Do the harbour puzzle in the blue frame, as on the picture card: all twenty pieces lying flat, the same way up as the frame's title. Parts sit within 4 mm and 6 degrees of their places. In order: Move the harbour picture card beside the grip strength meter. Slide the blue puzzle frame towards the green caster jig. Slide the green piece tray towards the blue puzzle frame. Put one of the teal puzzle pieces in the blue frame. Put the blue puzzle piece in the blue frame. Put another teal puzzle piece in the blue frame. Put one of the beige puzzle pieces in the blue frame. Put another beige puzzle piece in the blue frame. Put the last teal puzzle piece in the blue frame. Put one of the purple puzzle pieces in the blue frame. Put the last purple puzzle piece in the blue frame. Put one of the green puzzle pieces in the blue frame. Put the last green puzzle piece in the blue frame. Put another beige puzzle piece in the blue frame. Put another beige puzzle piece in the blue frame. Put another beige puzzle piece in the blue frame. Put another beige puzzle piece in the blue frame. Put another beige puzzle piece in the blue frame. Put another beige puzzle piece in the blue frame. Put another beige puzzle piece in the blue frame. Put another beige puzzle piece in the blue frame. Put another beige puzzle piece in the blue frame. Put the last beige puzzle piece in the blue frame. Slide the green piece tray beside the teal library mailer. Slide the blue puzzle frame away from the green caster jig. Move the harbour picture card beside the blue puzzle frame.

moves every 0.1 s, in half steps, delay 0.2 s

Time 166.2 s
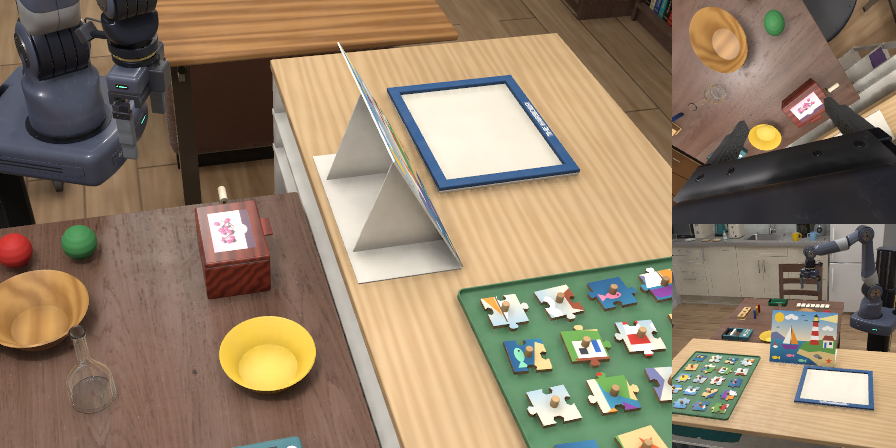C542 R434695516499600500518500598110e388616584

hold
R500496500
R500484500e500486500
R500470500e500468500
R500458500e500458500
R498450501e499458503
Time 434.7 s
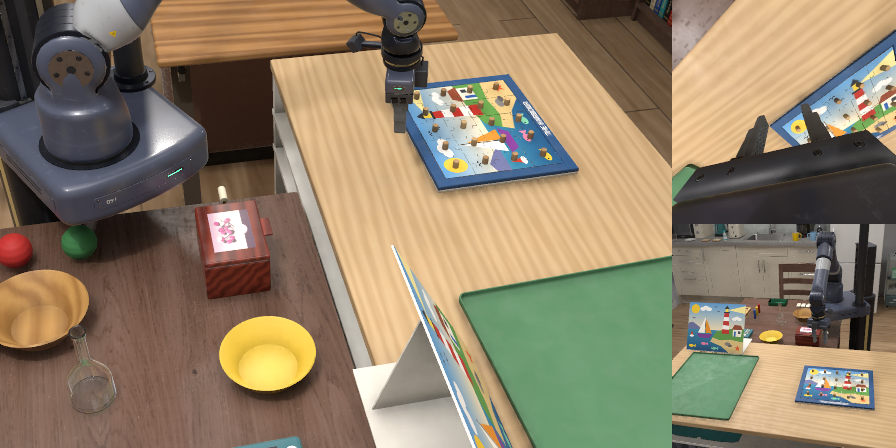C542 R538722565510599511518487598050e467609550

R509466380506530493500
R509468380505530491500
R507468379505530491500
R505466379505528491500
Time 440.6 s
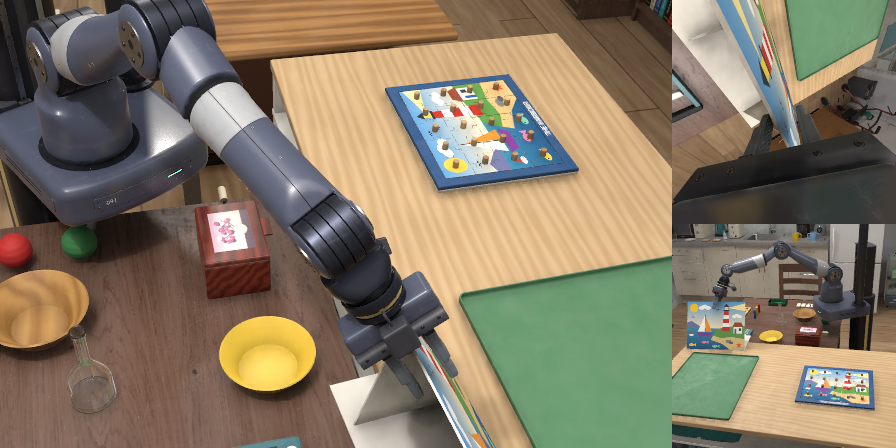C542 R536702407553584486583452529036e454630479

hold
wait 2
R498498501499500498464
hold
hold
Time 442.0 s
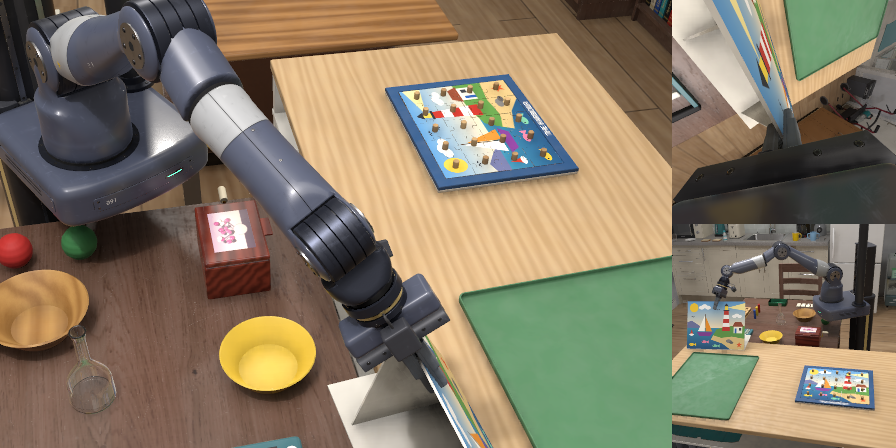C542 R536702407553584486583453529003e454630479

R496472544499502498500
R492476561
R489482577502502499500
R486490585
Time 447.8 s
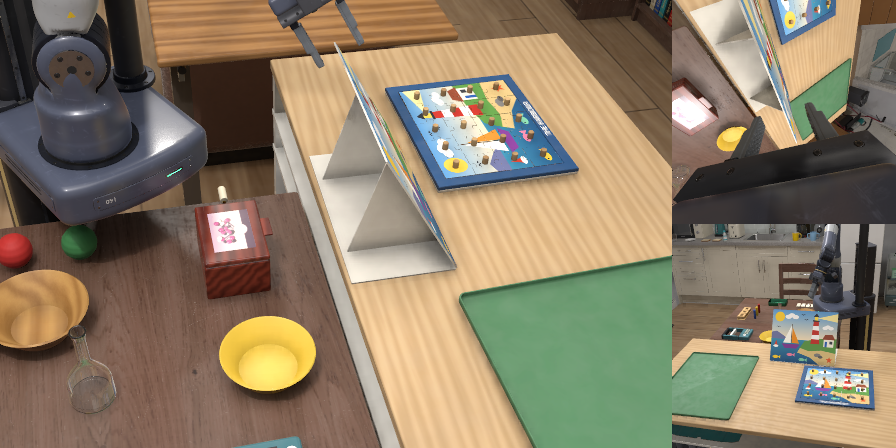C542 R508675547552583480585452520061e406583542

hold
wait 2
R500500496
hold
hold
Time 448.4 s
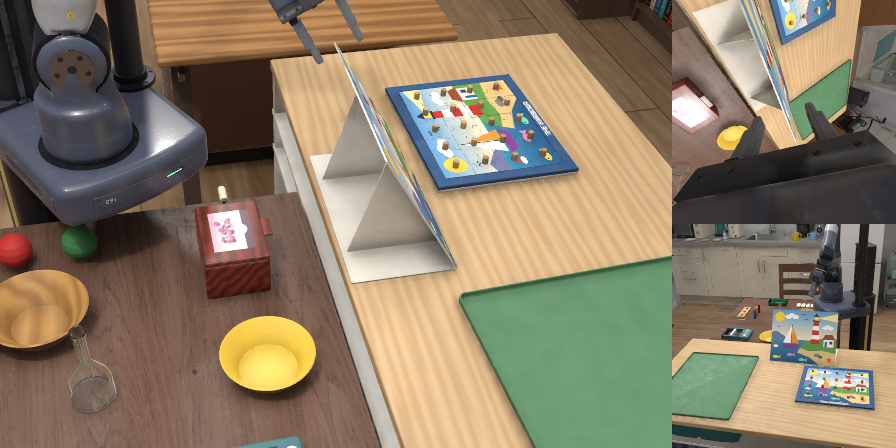C542 R508674547551584480586452520061e406583542

hold
hold
hold
hold
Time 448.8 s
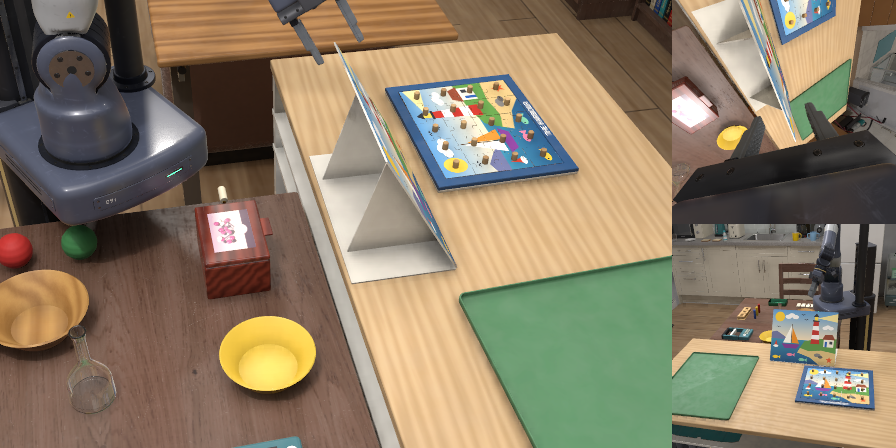C542 R508674546551584480586452520061e406583542

hold
hold
hold
hold
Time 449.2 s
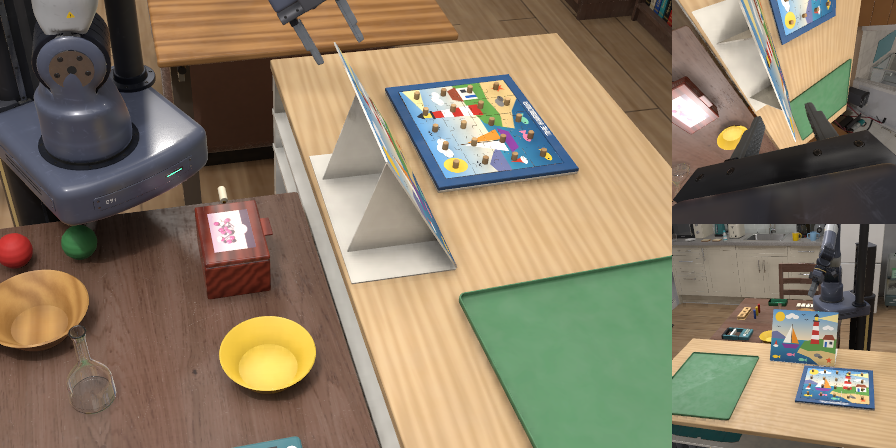C542 R508674546551584480586452520061e406583542

hold
hold
hold
hold
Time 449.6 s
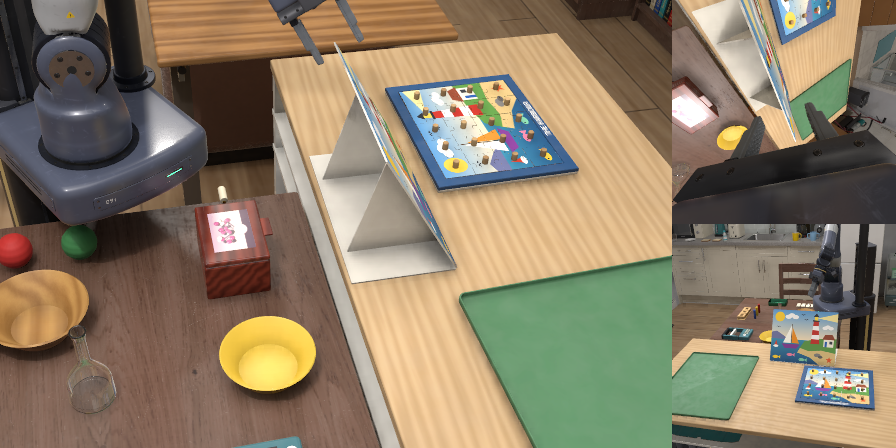C542 R508674546551584480586452520061e406583542

done
